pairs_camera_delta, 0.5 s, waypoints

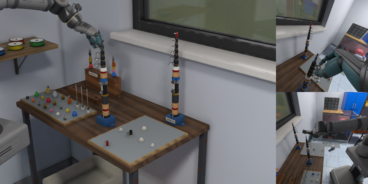R -154 -175 1509, 26 71 65, 81 21 -55, 10, tips 13 24 105, 13 55 106, 5 37 62. Base. Camera 748, -2 -92 -38

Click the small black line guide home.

position x=-4 y=-25 z=+7 rotation rx=-13.0 ry=+0.9 rz=+0.5 grip=+1 thumb thumb_x=+0 thumb_y=+0 thumb_z=+0 index index_x=+1 index_y=+0 index_z=+0 middle middle_x=+0 middle_y=+0 middle_z=+0 | base forward=+0 left=+0 turn_left=+0.0
